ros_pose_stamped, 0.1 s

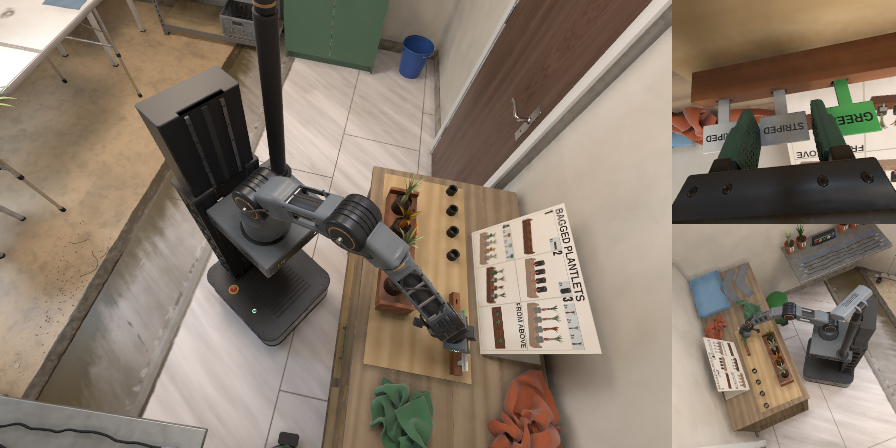R 723 142 82, 51 34 -79, -54 84 1, 52. Base. Camera 468 -260 965, -25 41 -88, 74 67 11
pose: {position: {x: 0.7227, y: 0.1417, z: 0.0821}, orientation: {x: -0.268, y: 0.908, z: 0.095, w: 0.307}}
gripper: {position: 0.0520}
base: {forward: 0.0000, left: 0.0000, turn_left: 0.000}

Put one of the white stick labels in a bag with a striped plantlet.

pose: {position: {x: 0.7228, y: 0.1418, z: 0.0821}, orientation: {x: -0.267, y: 0.910, z: 0.095, w: 0.303}}
gripper: {position: 0.0360}
base: {forward: 0.0002, left: 0.0000, turn_left: 0.000}
